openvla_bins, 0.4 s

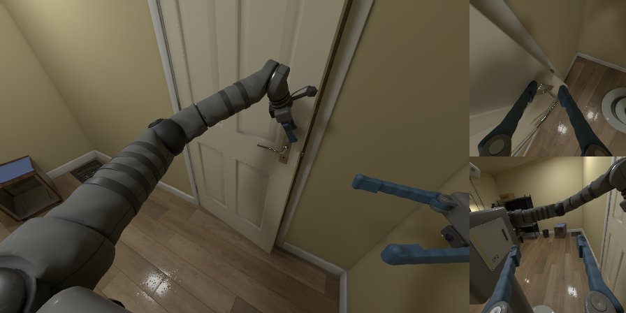R 231 90 275, -96 -9 25, 26 -57 78, 124. L 224 -92 648, 47 51 73, -14 85 -51, 47. Camera 1440, 0 -79 -61

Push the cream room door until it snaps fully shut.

128 128 128 128 128 128 255 150 109 157 149 134 128 97
